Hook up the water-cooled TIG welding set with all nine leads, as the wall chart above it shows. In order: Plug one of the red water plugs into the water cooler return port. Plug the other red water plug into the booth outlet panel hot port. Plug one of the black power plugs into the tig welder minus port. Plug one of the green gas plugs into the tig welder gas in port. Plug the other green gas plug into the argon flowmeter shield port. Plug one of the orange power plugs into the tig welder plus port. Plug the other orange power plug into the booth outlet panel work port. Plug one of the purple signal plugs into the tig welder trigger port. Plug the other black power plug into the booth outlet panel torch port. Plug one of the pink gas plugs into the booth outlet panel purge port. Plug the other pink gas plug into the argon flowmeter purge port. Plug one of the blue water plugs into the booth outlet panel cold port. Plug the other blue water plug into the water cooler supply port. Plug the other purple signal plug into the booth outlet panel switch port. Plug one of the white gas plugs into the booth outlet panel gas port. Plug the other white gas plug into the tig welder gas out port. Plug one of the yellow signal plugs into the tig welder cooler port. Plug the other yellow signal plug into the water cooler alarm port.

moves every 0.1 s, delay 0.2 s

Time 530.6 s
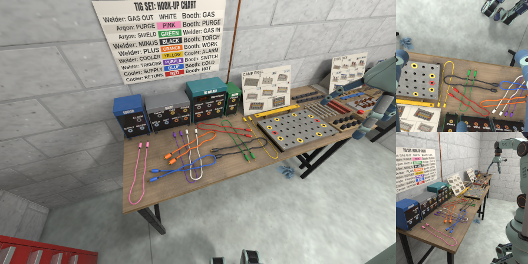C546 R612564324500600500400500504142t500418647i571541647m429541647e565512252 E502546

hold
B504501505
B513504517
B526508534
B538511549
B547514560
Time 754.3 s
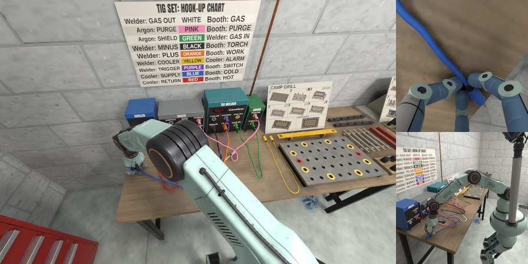C546 R423667344484598508401485494011t500493646i515509647m486508647e492562293 E492546

Rt500505500
Rt500502499i497497498m502499499
Rt500511493i484490491m514492492
Rt500520487i473483482m525486483
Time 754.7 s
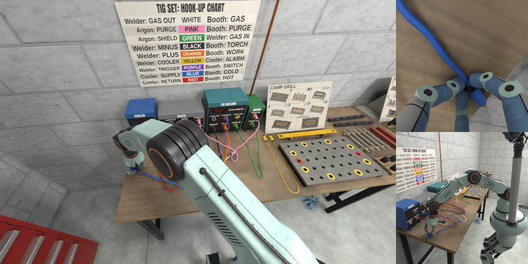C546 R423667344484598508401485494010t500496647i516511648m486508647e492562293 E492546

Rt500525481i467479474m530483476
R499500499t500524482m526485479
R499493499
R499485500t500523484i472482478m522487482
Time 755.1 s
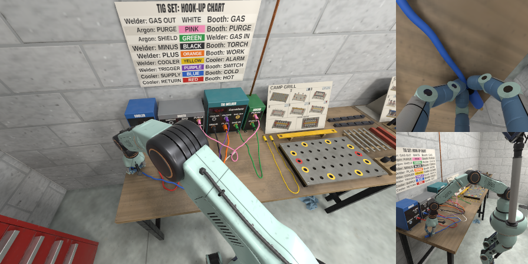C546 R423667344484598508401485494001t500497646i512509646m493504643e492562293 E492546

R500482500t500517489i478485486m516490489
R500485500t500511494i485490492m509495495
R500492500
Rt500512493
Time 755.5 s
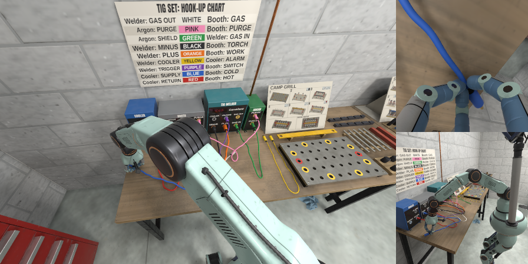C546 R423661344484598508401485494002t500497646i513509646m493504644e493559292 E492546

Rm510494494
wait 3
B501501500
B503503500
B504504500
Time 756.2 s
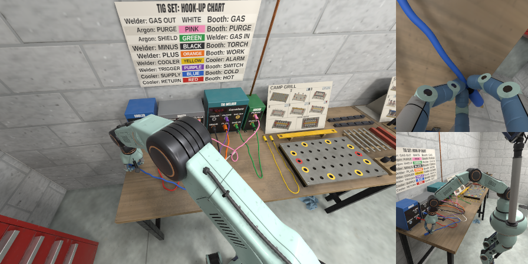C546 R423660344484598508401485494002t500497646i513509647m493504644e493558292 E492546

B505505500
B506506500
B506507500
B507507500
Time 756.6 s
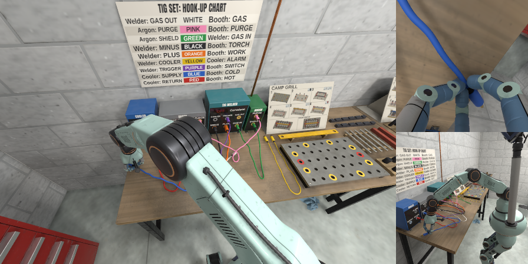C546 R423660344484598508401485494002t500497646i513509647m493504644e493558292 E492546

B507507500
B507507500
B507507500
B507507500
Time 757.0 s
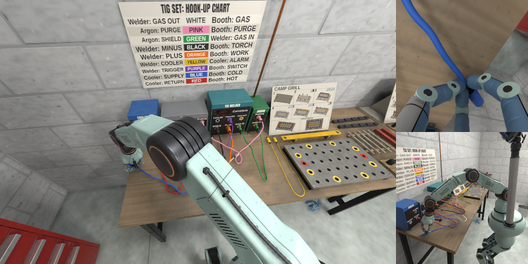C546 R423660344484598508401485494002t500497646i513509647m493504644e493558292 E492546

B507507500
B506506500
B505505500
B504504500
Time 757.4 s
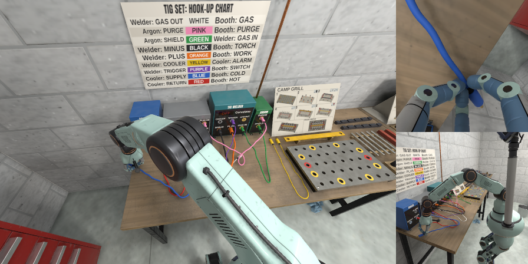C546 R423660344484598508401485494002t500497646i513509647m493504644e493558292 E492546

B503503500
R500499500
B501501500
hold
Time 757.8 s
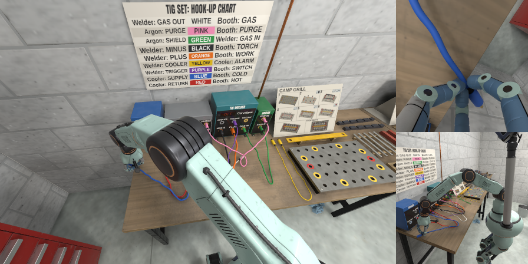C546 R423661344484598508401485495002t500497646i513509647m493504644e493558292 E492546

B501501500
hold
hold
hold
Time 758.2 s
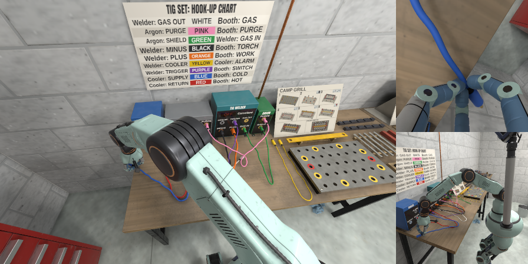C546 R423660344484598508401485494002t500497646i513509647m493504644e493558292 E492546

R505487494500504500500
R510474488500509500500
R514461483500514500500t500513492i483488490m512493493
R517455479500516500500t500512493i484489491m510494494
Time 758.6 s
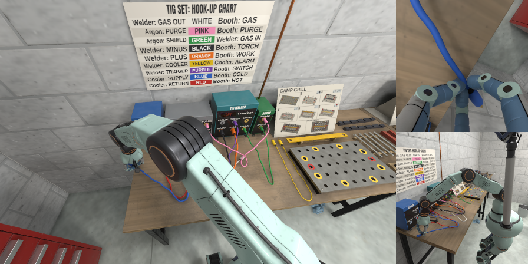C546 R425655342485598509401484501002t500497646i513509647m493504644e496553289 E492546

R516451478500516500500t500514492i483489490m512493493
R516451478500517499500t500516490i480487487m515492490
R514453479499518499500t500519488i477485484m518490487
R511455480499518499500t500521486i474484481m520488485
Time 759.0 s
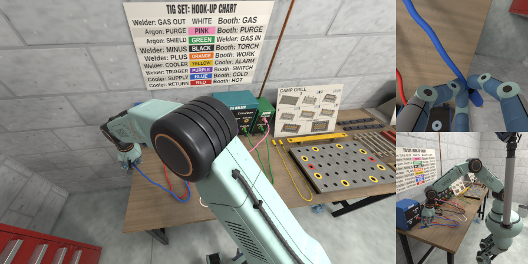C546 R431637334486598513404484521002t500497647i513509647m493504644e505536280 E492546

R510455481500519499500t500523484i471482478m523487482
R509457482500519499500t500525482i469481475m525485479
R507459483499520500500t500525481
R505463486499520500500
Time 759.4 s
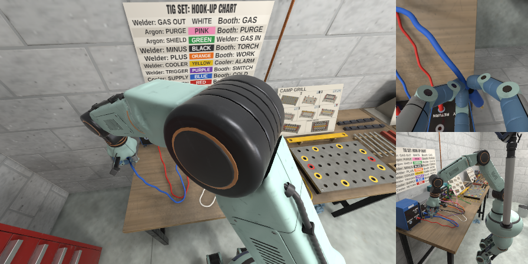C546 R437618325491598516413484547001t500497646i512508646m493504644e513526271 E492546

R503470491500519499500t500523483i471483478m522487482
R501482498500518499500t500521486i474484481m519489485
R497503514499512500500t500519488i477486484m517490488
R494523529499505500500t500520487i475485483m518489487
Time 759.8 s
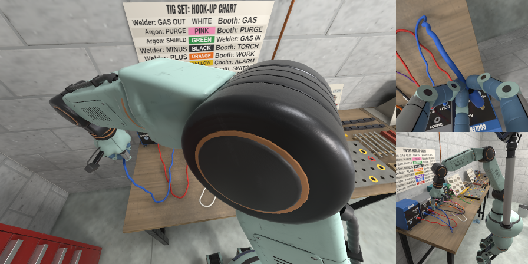C546 R439604320495598518430484570001t500497646i513508646m494504643e515523268 E492546

R492537536500502500500t500522485i473484480m521488484
R491541535t500524482i470482476m523486480
R492544534t500525481i469481475m525486479
R494546533
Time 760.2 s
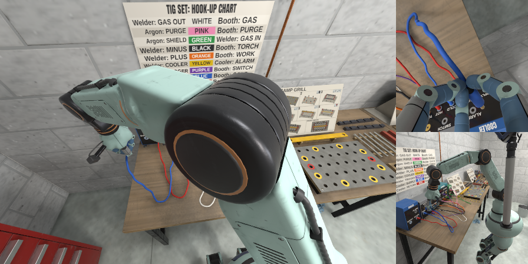C546 R436614332497598518437484576001t500497646i513508646m494504644e507532276 E492546

R495548532
R496548532
R497547533
R498545532
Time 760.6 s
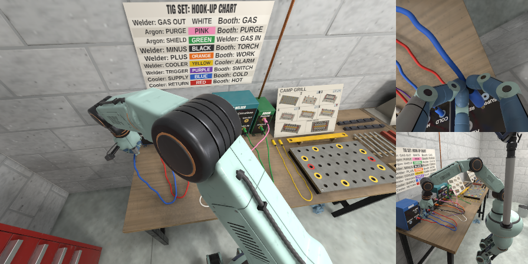C546 R434634346497598517437485576001t500497646i513508646m494504643e500546287 E492546

R498535530
R498524527
R498514521
R498507513t500523484i471483478m522487482
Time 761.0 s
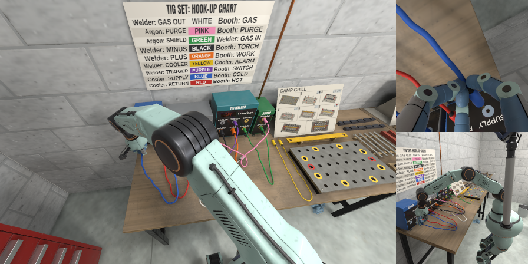C546 R433650360497598517437485576001t500497646i513508646m494504643e495561296 E492546

R499503506t500521486i474484481m519489485
Rt500515491i481488488m513493492
R500500500t500512493i484490491m509495494
hold
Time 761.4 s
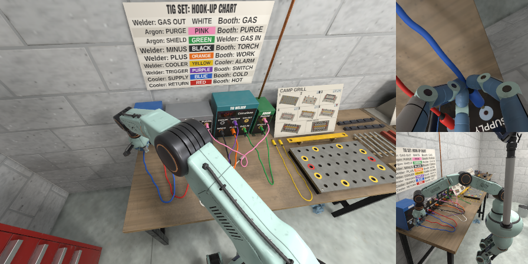C546 R432653365497598518436484576001t500497646i513508646m494504643e495565297 E492546

hold
R500500504500502500500m510494494
R499499508500503500500
R499500507
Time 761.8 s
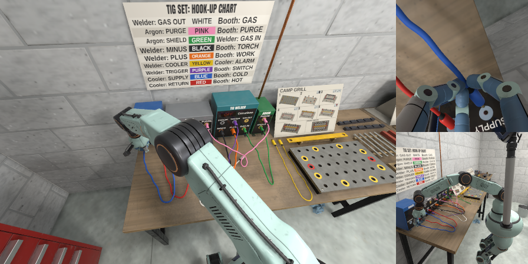C546 R432653365497598518437484576002t500496647i513508647m493504644e494565298 E492546

R499499505500501500500
R500499505
R500500506
R499501506
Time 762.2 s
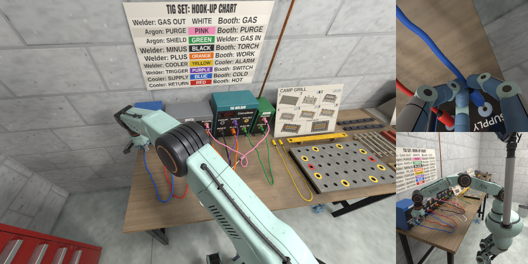C546 R432653368497598518439484578002t500496647i513508647m493504644e494568299 E492546

R499501506
R499500507
R499500506
R500500504
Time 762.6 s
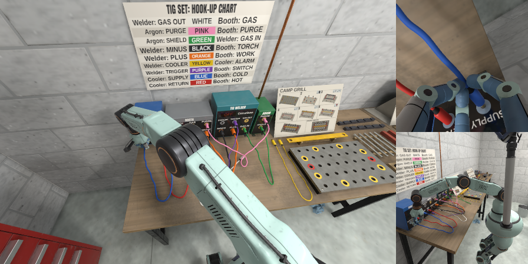C546 R432653370497598518439484578002t500496647i513508647m493504644e493572300 E492546

Rt500516491i480489488m513492492
Rt500518489i477487485m516491489
R500500502t500521486i474485482m519489486
Rt500524483i470483477m522487482
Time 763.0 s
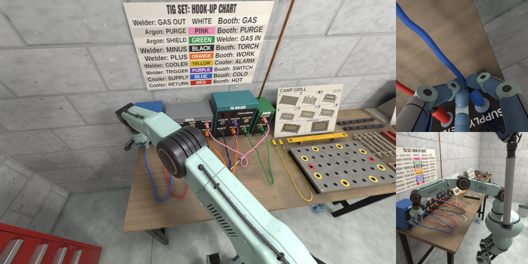C546 R431653371497598518439484577001t500496647i513507647m494504643e493573301 E492546

R500500505t500526481i468482474m524486479
R499500508
R499500510
R499500510
R499500512m524487480
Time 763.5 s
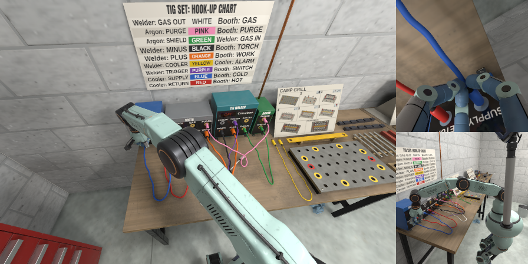C546 R431653373497598518439485577001t500496647i513507647m494503643e493576302 E492546

R499500513
R500500511
R500499508
R500499504
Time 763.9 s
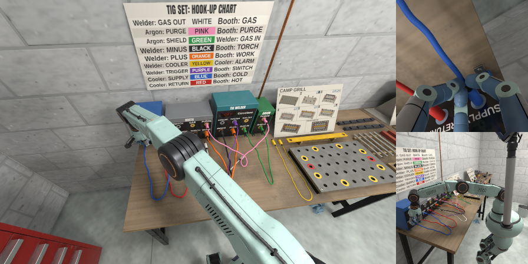C546 R431653375498599517438485577001t500495647i513506647m494501643e492582303 E492546

R501499500
R501499498
R501499497
R501499498
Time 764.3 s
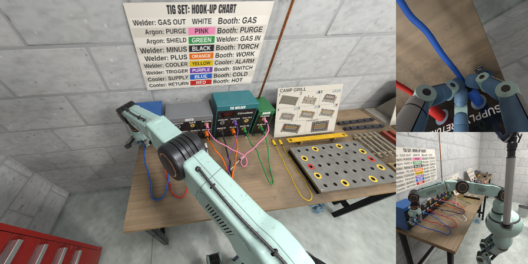C546 R431653374497598518439485577001t500495647i513506646m494502643e493578302 E492546

R501499499
hold
hold
Rt500523484i471484478m521488483
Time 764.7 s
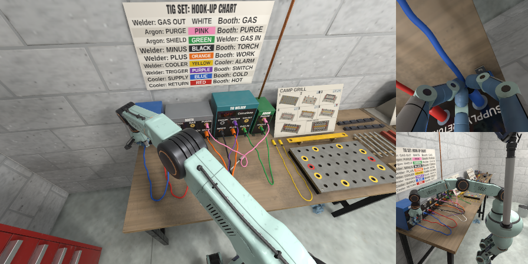C546 R431653373497598518439484577000t500496647i513507646m494503643e493576301 E492546

R500499500t500509492i483491489m509495493
Rt500491499i498499498m494504502
Rt500485500i504503500m489507504
Rt500484500i504504500m488508504
Rt500486501i503504500m492505503
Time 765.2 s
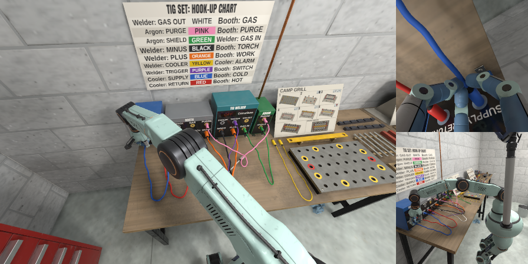C546 R431653374497598518439484578009t500490645i515507647m491505644e493576301 E492546

R500500500t500495500i502502500
Rt500501500
Ri500499500
R500500499
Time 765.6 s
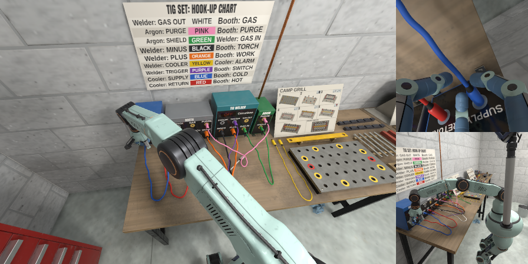C546 R431653374497598518439484578025t500478646i517510646m483510647e493576301 E492546

R500499497
R501498494t500500501
R502494493
R501488493
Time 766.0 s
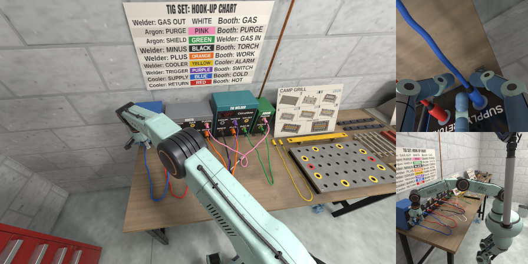C546 R431653372497598518439484578024t500480646i518510646m483510647e493574301 E492546

R504484493
R510481493
R520484491499496499500
R532492489498489498500
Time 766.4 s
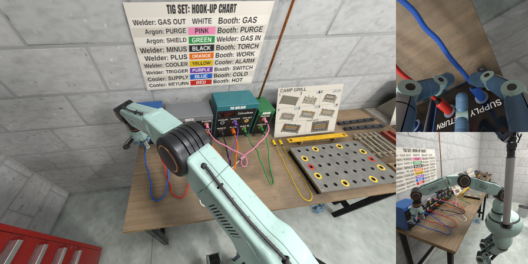C546 R434647369497598518439484577024t500480647i518510646m483510647e496565299 E492546

R542499486497485497500
R547502483497484497500
R548503482497485498500
R548503482496485498500
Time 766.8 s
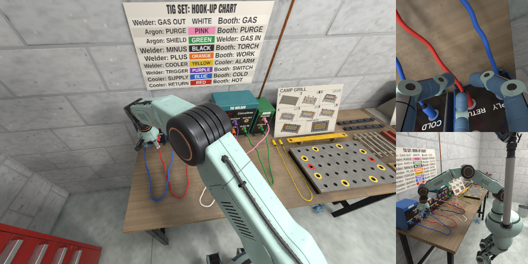C546 R450645363497599515424488564024t500480647i518509646m483510647e506549296 E492546

R550503482496485497500
R549503482496485497500
R549504482496485498500
R549504482496486498500
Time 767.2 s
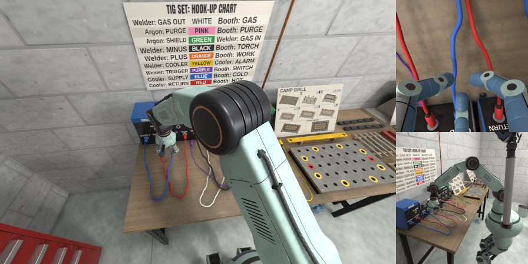C546 R471647355497599510411493546024t500480647i518509646m483510647e518537292 E492546

R548504483496485498500
R545504484495485498500
R538508486496488498500
R528513490498492499500
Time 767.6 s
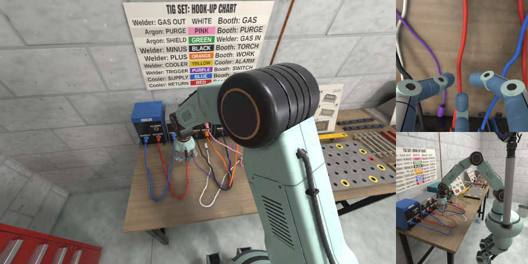C546 R492649347498600504403497525024t500480647i518509646m483510647e528530289 E492546

R517515494499496499500
R507514498
R502510500
R500504500
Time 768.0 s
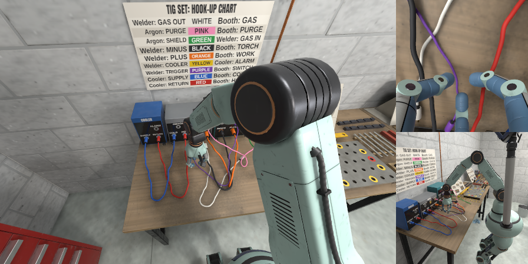C546 R500655344499600501402498518024t500480647i518509646m483510647e530530290 E492546

hold
hold
hold
R504505503500503500500
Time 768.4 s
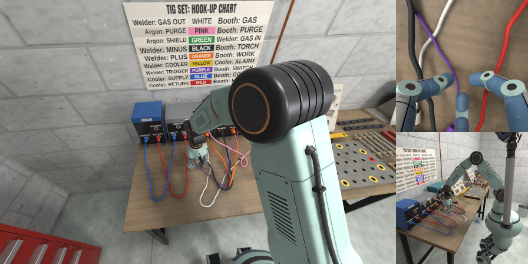C546 R500656344499600501402499518024t500480647i518509646m483510647e530531291 E492546

R509511505500505500500
R512518507500507500500
R512522507500507500500
R507520504500504500500
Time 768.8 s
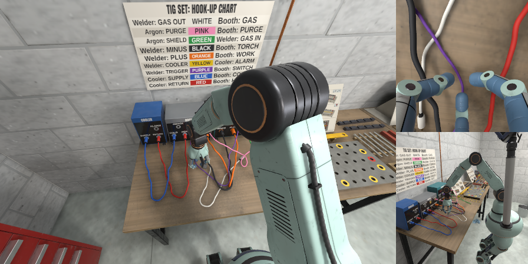C546 R504660346499600501403499524024t500480647i518509646m483510647e530533294 E492546

R502516501
R500511500
R500506500
R500503500
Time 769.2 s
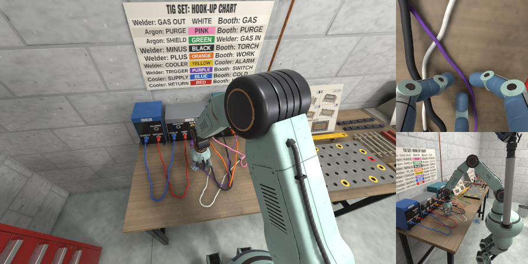C546 R505667347499600501404499528024t500480647i518509646m483510647e529537298 E492546

hold
hold
R499502499t500505500i496498500m505498500
R498503498
Ri496498500m505497500
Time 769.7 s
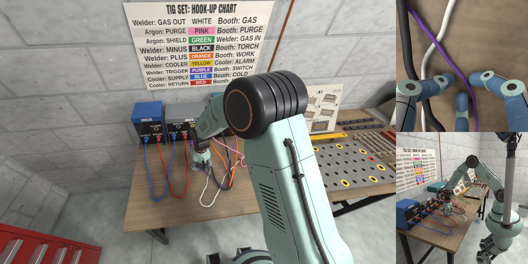C546 R505668347499600501404499528022t500481647i517509647m483510647e529537298 E492546

Rt500505500i496498500m505497500
Rt500504500i496498500m504497500
Rt500505500i496498500m505497500
Rt500505500i495498500m505497500
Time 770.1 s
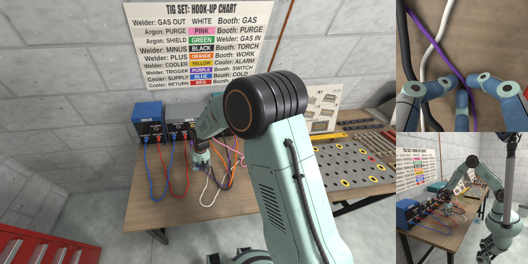C546 R505668347499600502404499528010t500487646i512507647m489506647e529537298 E492546

Rt500504500m505498500
Rt500505500i495498500m505497500
Rt500505500i495498500m506497500
Rt500506499i494497499m506497499
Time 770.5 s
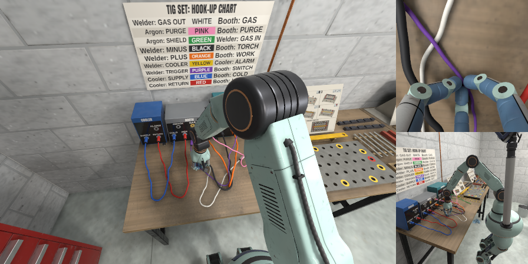C546 R505667347499600502404498528003t500491647i510505647m492504647e529537298 E492546

Rt500507499i493497499m507497499
Rt500507499i492496498
Rt500506497i492496496m508496496
Rt500510494i487493492m513493492
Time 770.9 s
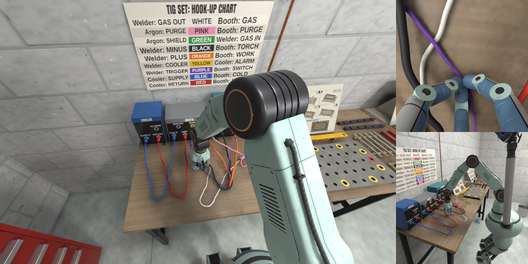C546 R505667347499600502404498528000t500494649i509504649m494503649e529537298 E492546

Rt500514492i483491489m517491489
Ri483491491
hold
hold
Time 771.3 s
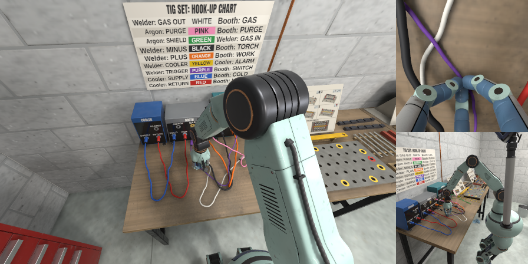C546 R505667347499600502404498528000t500494648i508504648m495503648e529537298 E492546

R500503494499503500500
R500502489499507500500
R499499480499511500500
R499496473500514500500
